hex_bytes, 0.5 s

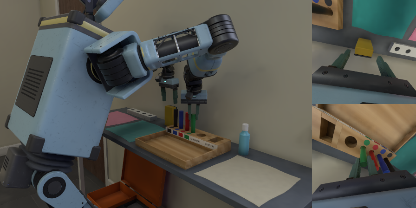R 166 330 1155, 3 98 17, -99 1 14, 20. L 72 306 1398, 7 100 6, -62 0 78, 79. Base. Camera 452, 0 23 97, 100 0 0

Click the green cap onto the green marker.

7DF801751800800800E96800800800800800800483800800800
